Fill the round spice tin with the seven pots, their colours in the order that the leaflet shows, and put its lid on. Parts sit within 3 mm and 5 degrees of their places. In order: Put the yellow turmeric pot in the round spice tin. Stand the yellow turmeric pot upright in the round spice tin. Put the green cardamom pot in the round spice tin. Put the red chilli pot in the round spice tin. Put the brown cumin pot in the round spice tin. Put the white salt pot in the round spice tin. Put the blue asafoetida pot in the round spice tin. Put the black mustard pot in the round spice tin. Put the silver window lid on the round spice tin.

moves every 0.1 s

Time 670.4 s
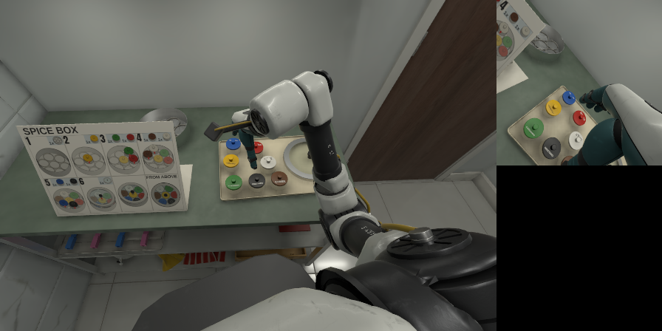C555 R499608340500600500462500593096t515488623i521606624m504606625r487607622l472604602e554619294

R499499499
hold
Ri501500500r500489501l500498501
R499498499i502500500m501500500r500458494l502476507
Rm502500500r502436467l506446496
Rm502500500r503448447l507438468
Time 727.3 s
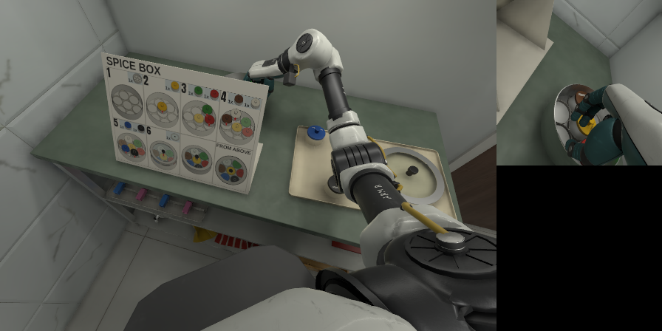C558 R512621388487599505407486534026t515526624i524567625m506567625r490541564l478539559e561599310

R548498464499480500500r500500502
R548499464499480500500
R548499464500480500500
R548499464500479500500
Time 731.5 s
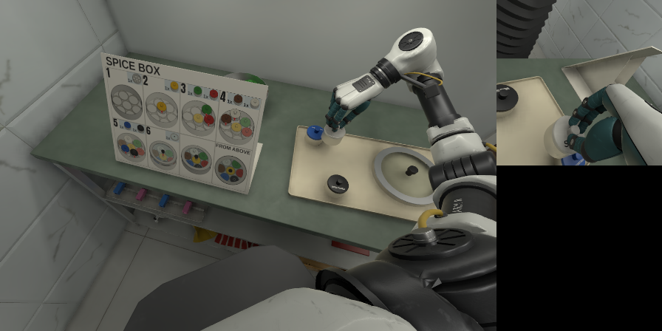C558 R563614355487599495405486471008t515534624i524558626m506556625r490541557l479540552e600585293

R461499534501521500500
R462499534501521500500
R462499534501522500500r500501499l500501499
R462498534501522500500
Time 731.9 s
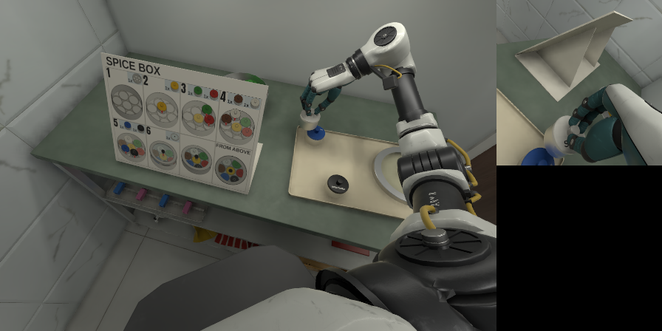C558 R548614369487599499401487500008t515534624i524558626m506556625r490542556l478542551e589590300

R461498534502521500500
R461499533501521500500
R462499533501521500500
R462499534501521500500
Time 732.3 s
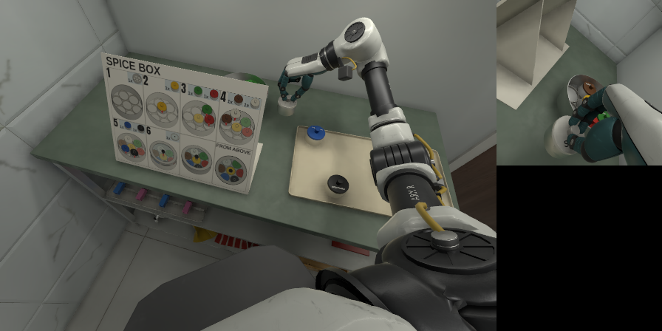C558 R533614383487599503405487528008t515534624i524558626m506556625r490543556l478542551e578593306

R462499534501521500500
R461499534501522500500
R462499534502522499500
R462499534501521499500
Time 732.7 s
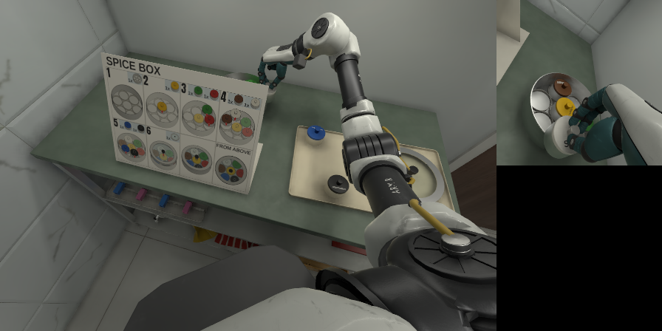C558 R518614398489599507417487554008t515534624i524558626m506556625r490543556l478542551e565594312

R462499534501521499500
R461499534501521500500
R462499534502521500500
R462499534501522499500
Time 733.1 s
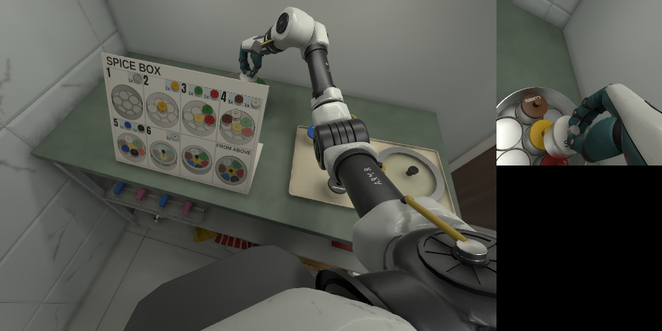C558 R502614412490599510436487575007t515534624i524558626m506556625r490543556l478542551e550590318

R463501533501521499500
R466503530501519499500
R476504521501514499500
R488502510
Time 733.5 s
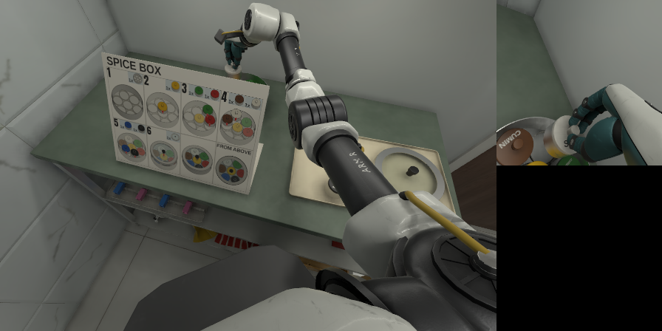C558 R491615423494599511455487588008t516534624i524558626m506556625r490543556l478542551e536580323

hold
hold
R501498498501500500500t500511496m500496498
hold
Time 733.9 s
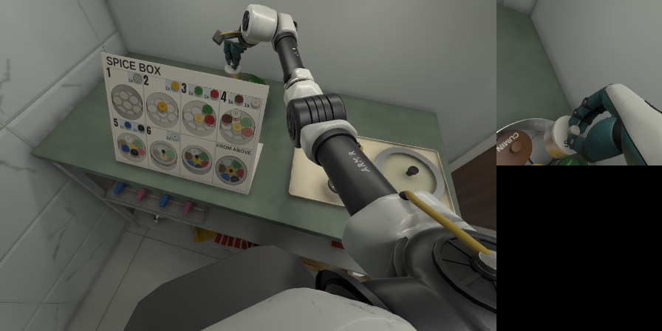C558 R491616423494599512455487588008t515534624i524558626m506556625r490543556l478542551e534579323

hold
R500511498
R500524498
R500532498
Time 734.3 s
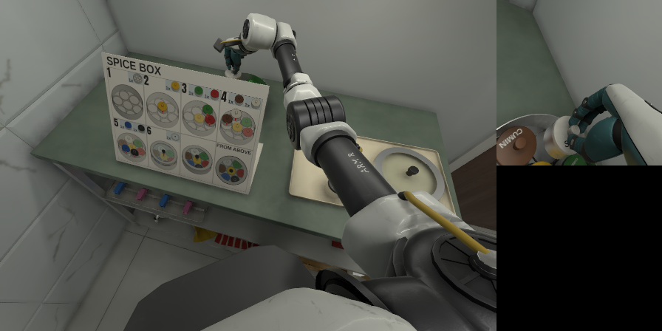C558 R491622423494599512455487588008t515534624i524558626m507556625r490543556l478542551e534580323

R500529499
R500523498
R500516497
R499508497
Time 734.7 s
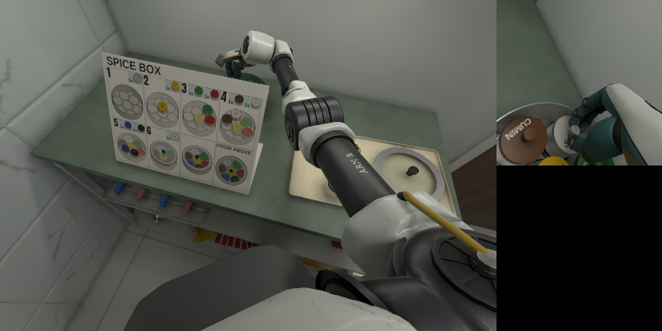C558 R491632423494599512455487588008t515534624i524558626m507556625r490543556l478542551e534580323

R499504498t500508498i499496499m499496499
Rt500503499i500499499m500499499
Rt500499500i500501500m500501500
Rt500497500i500503500m501504500
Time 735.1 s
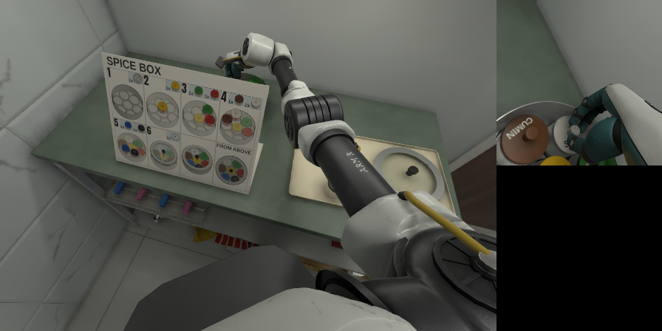C558 R491633424494599512455487588010t515533624i524559625m506557625r490543556l478542551e533579323

Rt500496500i500505500m500505500
Ri500504500
R500498497
Rt500498500m500504501
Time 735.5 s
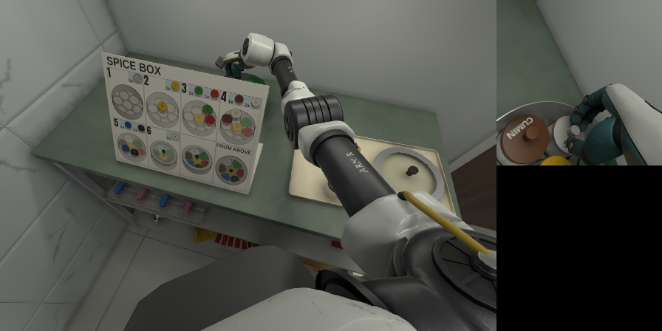C558 R491633424494599512455486588016t515530624i524563626m506559625r490543556l478542551e533580323

Rm500504501
Rt500498500m500504501
R500491498m501505501
R500478498m501505502
R507471493500498500500t500498500i500504500m500509501r500500503l500498503
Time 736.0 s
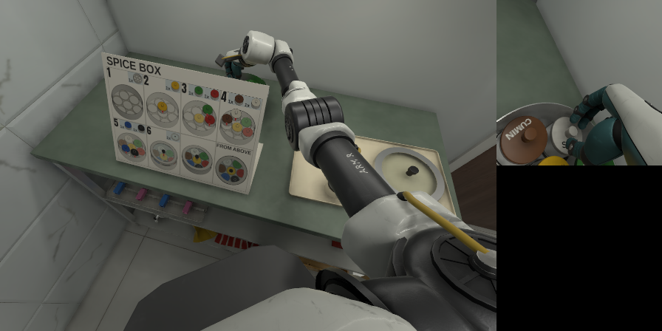C558 R491630423494599512455487588020t515528624i524563626m507563626r490543556l478542551e534581323

R519473483500493500500m499505500r500499504l500499503
R531481473500489500500m499502499r500498507l501498506
R538489467500486500500r500499504l501500504
R542495463500484500500t500499501r500501504l500500503
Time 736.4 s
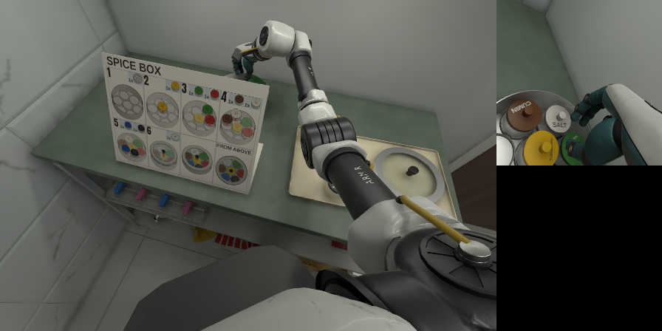C558 R501622415492599512444486582025t515527624i524567626m506568625r490541562l478540556e545592318

R545498461500482500500r500500502l500500502
R545498461499482500500r500500502
R546498461499482500500
R545498462499482500500r500499501l500500501
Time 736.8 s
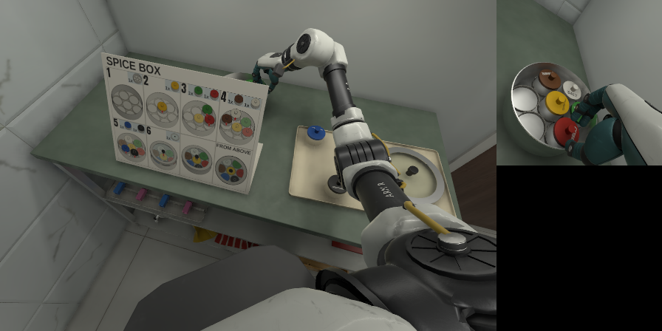C558 R519622400490599510426486566026t515526625i524567626m506567625r490541565l478540558e564598309

R546498462499482500500r500499501
R546498463499483500500
R546499462500483501500r500500501l501499501
R545499462500483501500
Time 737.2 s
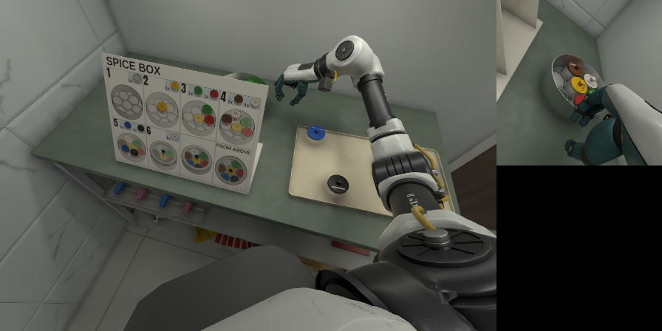C558 R537622385488599507413486547026t515526625i524567626m506567625r490540566l478540559e582597301

R546499462499482500500
R545500463499483500500
R541503467499485500500
R535505471500487500500
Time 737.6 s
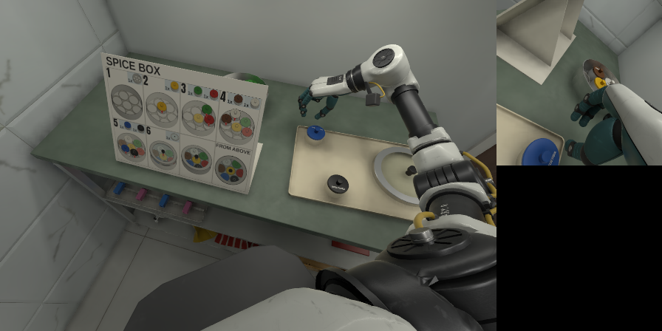C558 R554623371487599504404486526026t515526625i524567626m506567625r490540566l479539560e598590291

R521504482500492500500
R508501492
hold
R500498500499500500500
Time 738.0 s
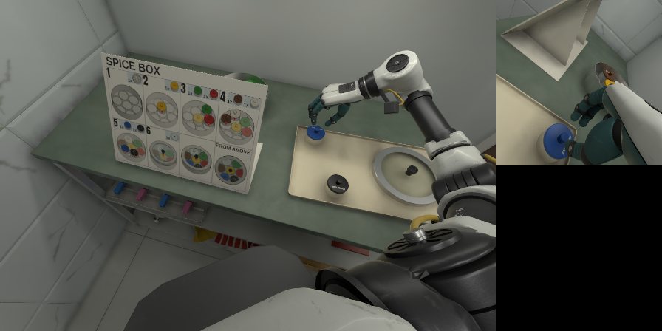C558 R559624367487599503403486519026t515526625i524567626m506567625r490540566l479539560e602587288

hold
hold
R499498498
hold
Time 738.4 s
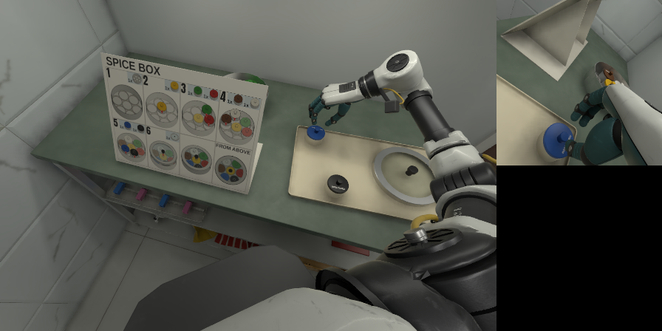C558 R559624367486599502403486519026t515526625i524567626m506567625r490540566l479539560e601588289

hold
R500509499
R500520499t500506500i500494500m500495500
R499522498
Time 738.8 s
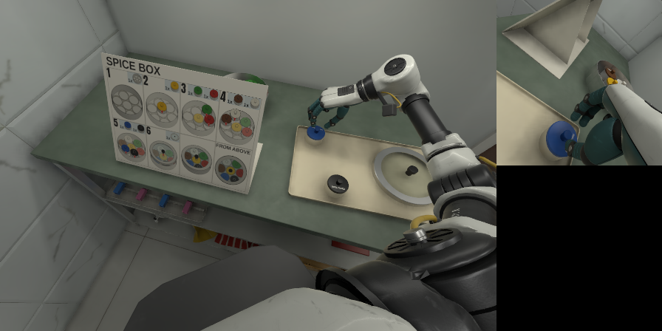C558 R559628367487599502403486519024t515527625i524566626m506566625r490540566l479539560e600589288

R499515498t500506500i500494500m500495500
R499507499t500506500i500494500m500495500
R499503499t500505500i500494500m500495500
R499500499t500506500i500494500m500495500
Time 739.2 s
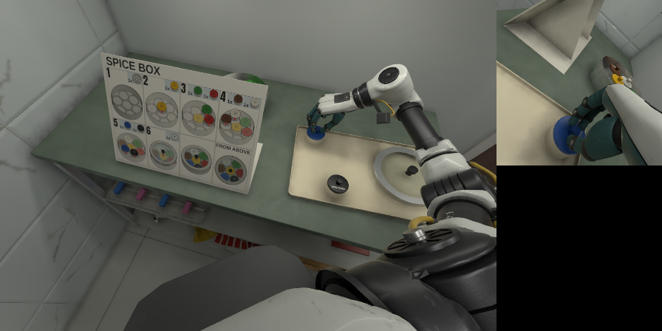C558 R559632367486599502403486519010t515534625i524558626m506560626r490540566l479539560e599591288

Rt500502499i499497499m500499499
Rt500507498i499497499m500498499r500500499l500500499
Rt501511496i498496498m500496498r500500497l500500498
R500500499t501514496i499494498m500494498l501500497
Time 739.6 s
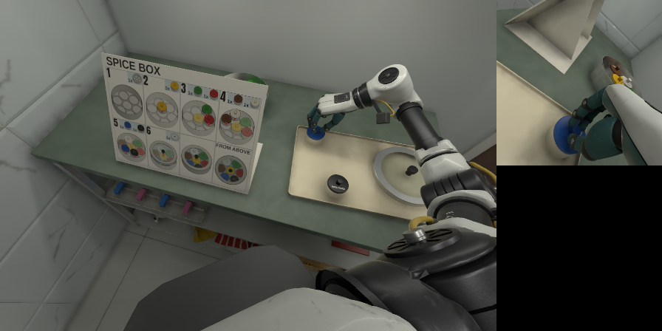C558 R559633367487599502403486519008t515535625i524557626m506559625r490540564l479539558e599592288

Rt501513496r500500497
Rt501512496m500494497r500500497l501501497
R499492499i498494498r500500497
R499478499r500500497l500500498
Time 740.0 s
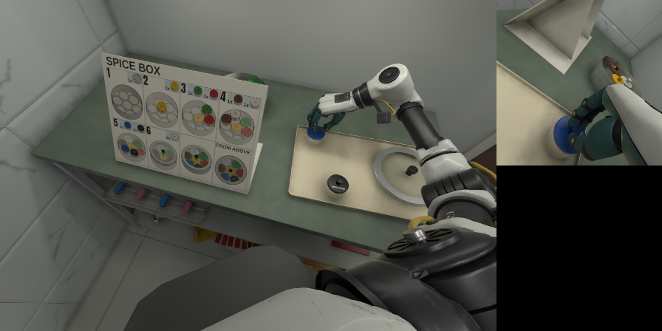C558 R559631367487599502403486519007t515536624i524557626m506559625r490540561l479540555e599591288

R494462501r500500497l500500498
R485452505
R471458510501499500500r500501497l500501498
R457473517500498500500
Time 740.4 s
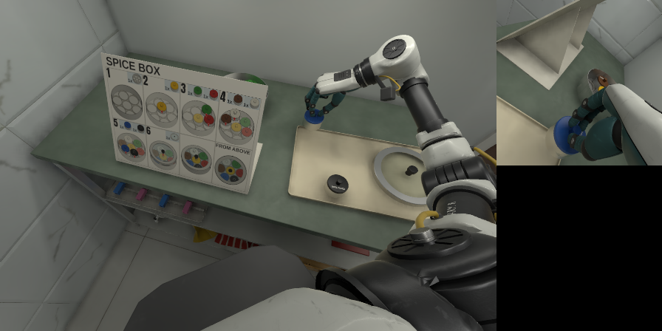C558 R552616370487599503403486518007t515536624i524557626m506559625r490541558l479540553e598588293

R446488521
R443494523500499500500r499501499l500501499
R443497523501499500500
R444497522501498500500
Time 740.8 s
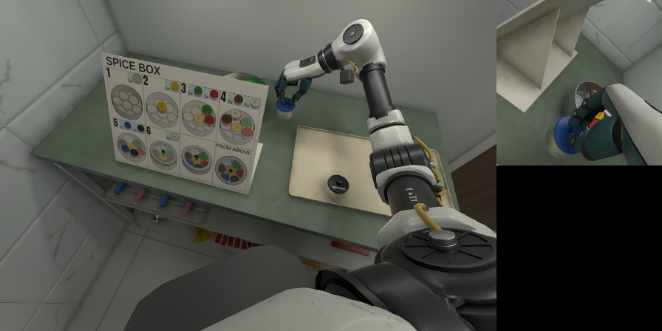C558 R530614379486599502402486516007t515536624i524557626m506559625r490542557l478541552e579594305

R443497522r500501499
R444497522501499500500
R444498522501499500500
R444498522501498500500
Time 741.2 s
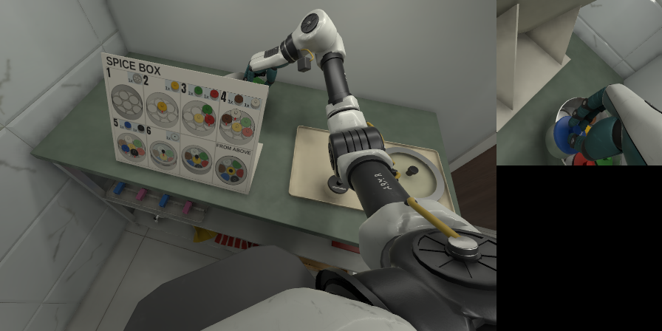C558 R507614389487599502402486514007t515536624i524557626m506559625r490542556l478541551e558593315

R446499521
R451502519501499500500
R465503513
R483500506
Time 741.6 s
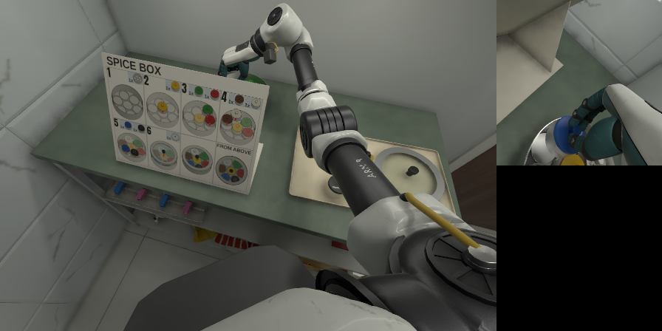C558 R491616395487599501402487512007t515536624i524557626m506559625r490542556l478541551e542585321

R496498501
hold
hold
R500511497
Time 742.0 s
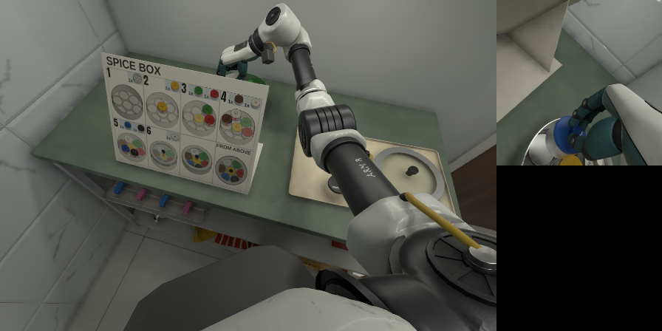C558 R490616396486599502402486513007t515536624i524557626m506559625r490542556l478541551e541584322

R500524496
R500533496
R500530498
R500523499
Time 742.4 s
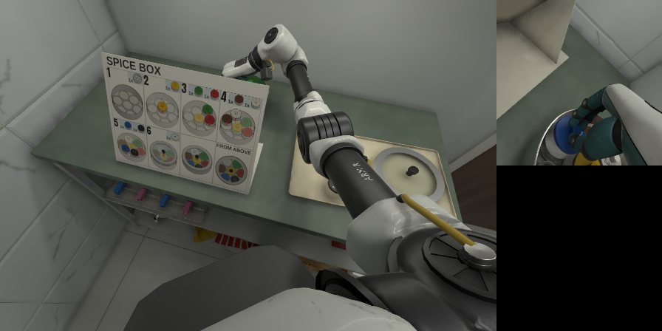C558 R490628395486599502402486513007t515536624i524557626m506559625r490542556l478541551e541588320

R500516498
R500508498
R500505498t501508497i499496498m499496498
Rt500503499i500498499m500498499
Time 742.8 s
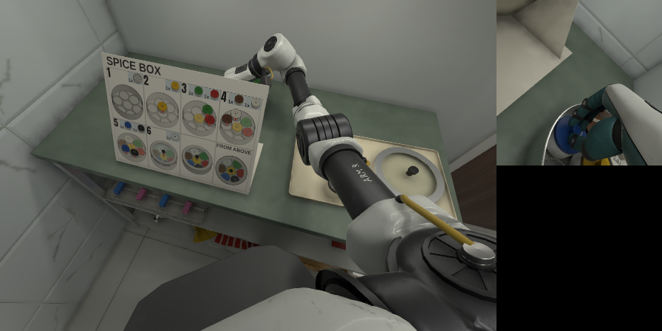C558 R490633395486599502402486513008t515535624i524557625m506559625r490542556l478541551e541588319

Rt500499500i500501500m500501500
Rt500497500i500503500m501503500
Rt500495500i500505500m500505500
Rt500495500i500507500m500505500r500500503l500499502
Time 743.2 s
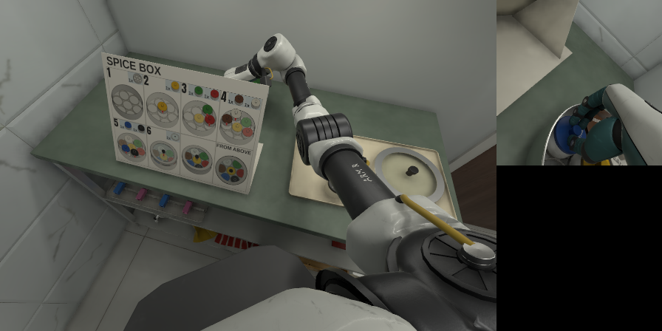C558 R490633395486599502402486513014t515533624i524561625m506563625r490542556l478541551e541588320

Rt500495500i500505500r500499504l500498505
Ri500502500m500500501r500500505l500499504
R500491498t500496500m500499500r500500504
R500478498i500499500r500500504l501500502
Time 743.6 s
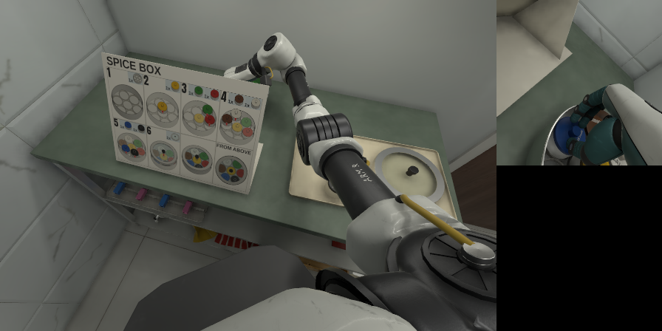C558 R490631395487599502402486513021t515528624i524564625m506564626r490542562l478540556e541588319

R508470491500497500500t500496501i500503500m500503500r500500502
R521471478500493499500t500498500m500503500r500500502l500500502
R533481465500490499500r500500502l500500502
R537490459500488499500
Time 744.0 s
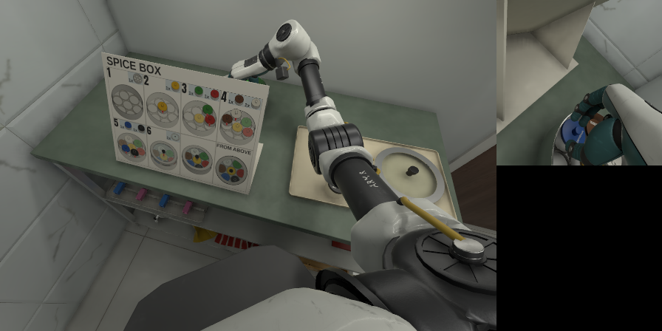C558 R500622386487599502401487503026t515526624i524567625m506567625r490542565l478540558e548593317

R540497457499487499500r500499501
R539499458499487499500r500499501
R540499458499488499500l501499501
R539498458499488498500r500499501
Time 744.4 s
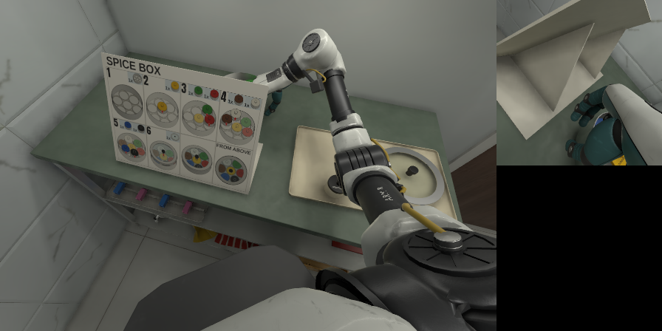C558 R515622370489599500402489487026t515526624i524567625m506567625r490541566l479539559e563600308

R540498458499487498500
R540499457499487499500
R541499457499487499500
R540499458500487499500
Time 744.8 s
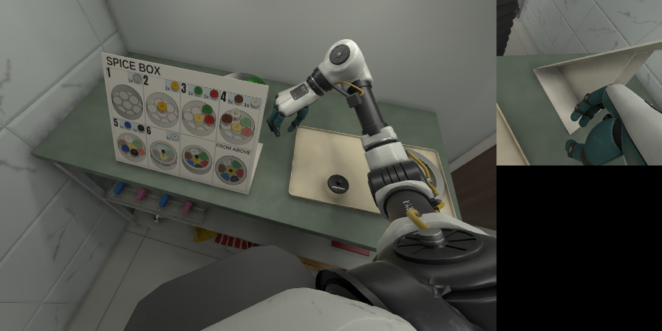C558 R531622353491600498405491470026t515526624i524567625m506567625r490540566l479539560e580601299

R540498458500487499500
R541499457500487499500
R539498460500488499500
R535499463500489499500
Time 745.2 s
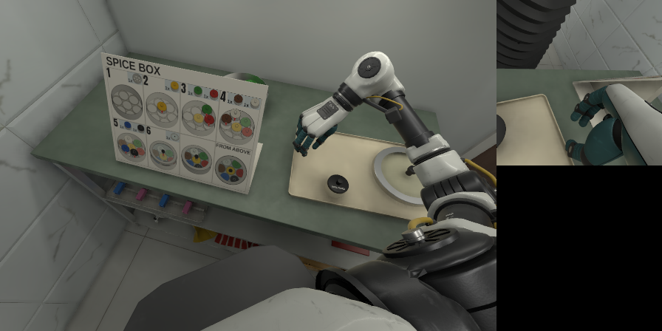C558 R547622338493600498412493454026t515526624i524567625m506567625r490540566l479539560e599592287

R525498473499492499500
R512498485
hold
hold
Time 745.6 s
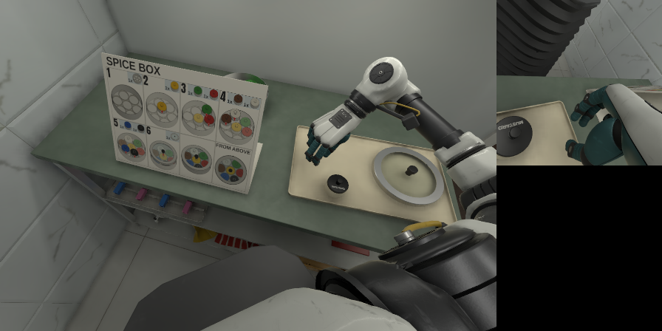C558 R552622332494600496414493449026t515526624i524567625m506567625r490540566l479539560e609582282

R499499500500500500500
B500500499
B501502489
B502505472
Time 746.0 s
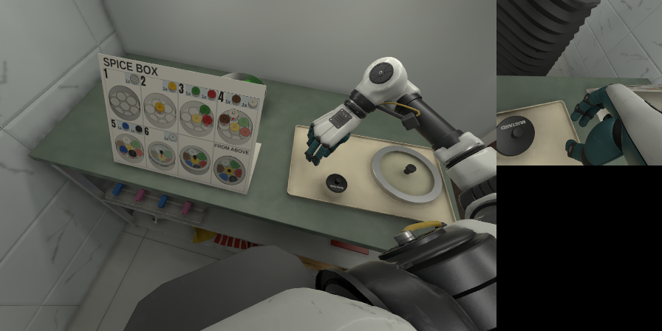C558 R552622332494600496414493449026t515526624i524567625m506567625r490540566l479539560e608582283

B503509455
B504511445
B505511445
B504509453
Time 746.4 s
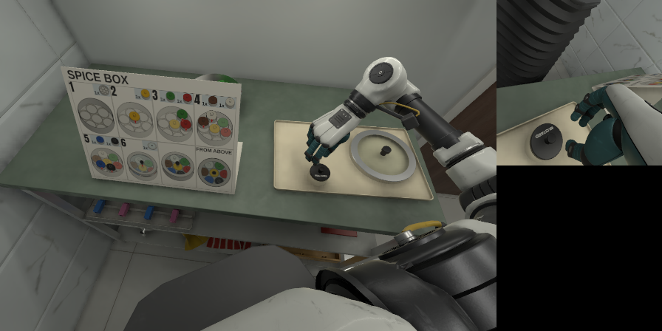C558 R552621333494600497414493449026t515526624i524567625m506567625r490540566l479539560e608582285

B502505470
hold
hold
hold
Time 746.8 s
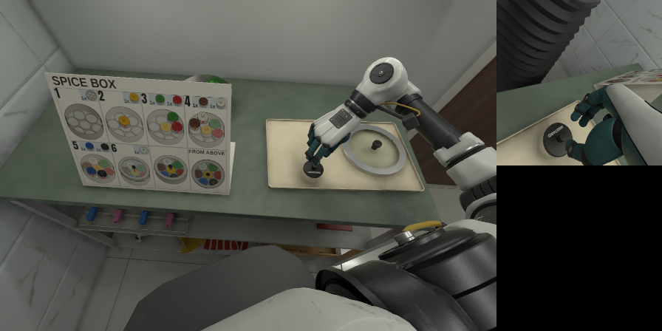C558 R552622333494600496414493449026t515526624i524567625m506567625r490540566l479539560e608582282

hold
hold
R498513500
R498527501t500504500i500495500m500495500
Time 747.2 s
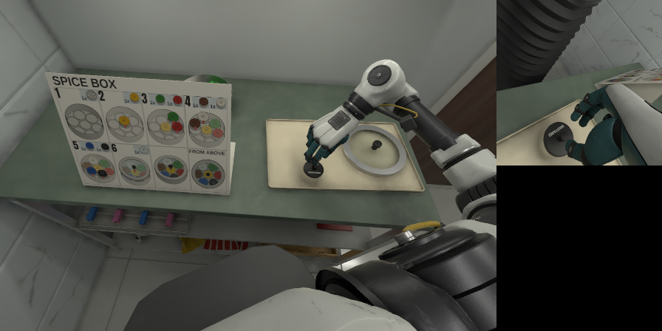C558 R552625333494600496414493449026t515526624i524567625m506567625r490540566l479539560e608583282

R498529500
R499518500i500494500m500495500
R499508499t500503501i500494500m500495500
R499503499t500503501i500494500m500495500
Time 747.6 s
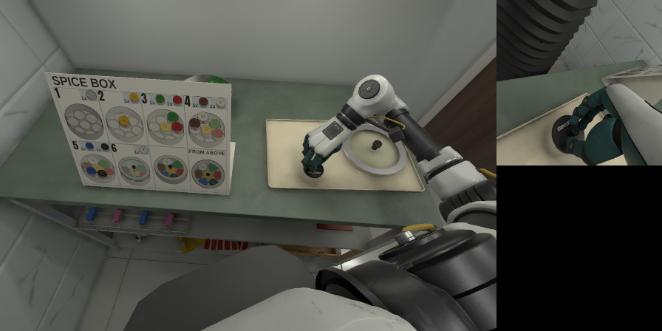C558 R551632333494600496414493449015t515530625i524560626m506560626r490540566l479539560e605590281

Rt500504500i500494500m500495500
Rt500506500i500499500m500495500
Rt500502500m500495500
Rt500503499i499496499m500499499
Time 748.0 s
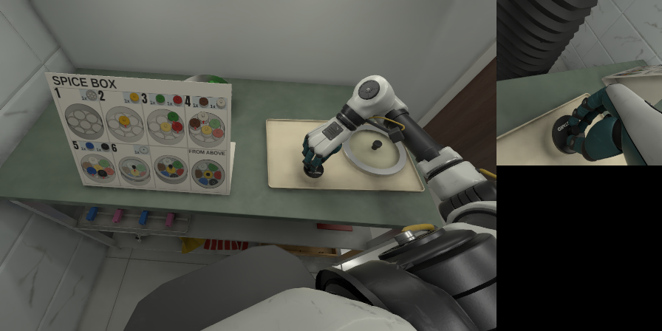C558 R552633333494600496414493449010t515533625i524559626m506556626r490540566l479539560e605590281

Rt501507498i498493498m500497498r500500498l500500499
Rt501510497i498492498m500497497r500500497l500500497
Ri499494498l501500497
R500491499t501509497r500500497
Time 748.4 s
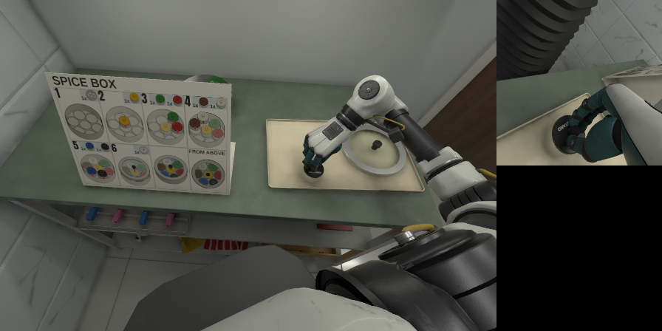C558 R552633333494600496414493449008t515533625i524557626m507556625r490540564l479539557e605590281

R500478499r500500497l501501497
R495463502500501500500
R488454508500503500500r500500497l500500498
R477459517500505500500t502510497i498494498m499496499r500500497l500500498
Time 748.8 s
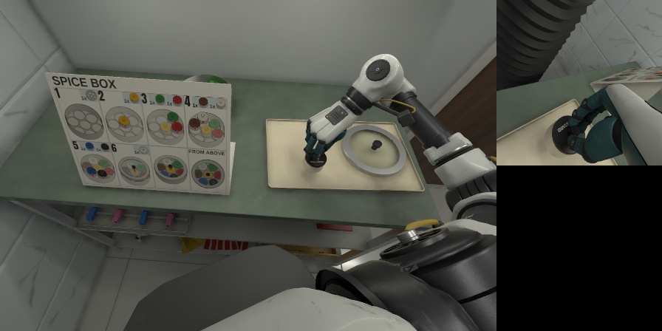C558 R549619335494600497413493452008t514533624i525557626m507556625r490540560l479539554e605586284

R465473527500508500500t502511497i498493498l500500498
R455487534500511500500t502512496i498492497r500501497l500501498
R452494536500512500500m500496498
R453497536501511500500l500501499
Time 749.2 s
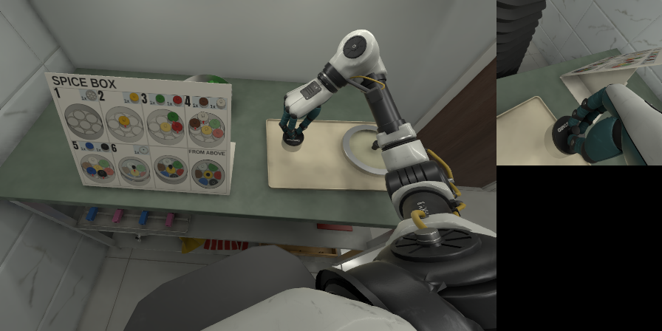C558 R532614348494600497407493465007t514534624i524557626m506555625r490541557l479540552e587597296

R454498536501511500500r499501499l500501499
R453498536501512500500
R453498536501512500500
R453499536501512500500r500502499l500501499
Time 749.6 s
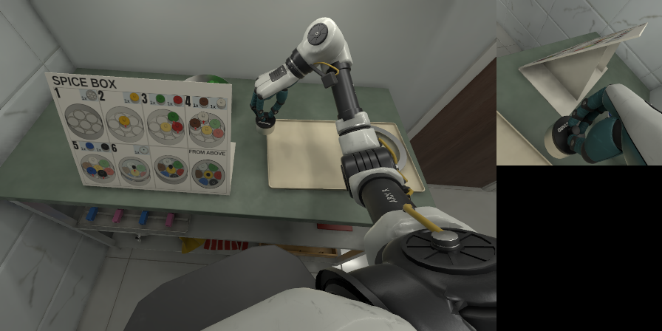C558 R514614363493600498402493480007t514534624i524557626m506555625r490541557l478541551e566600307

R454499536501512500500
R454499536501512500500
R454498536501512500500
R454499537502512500500
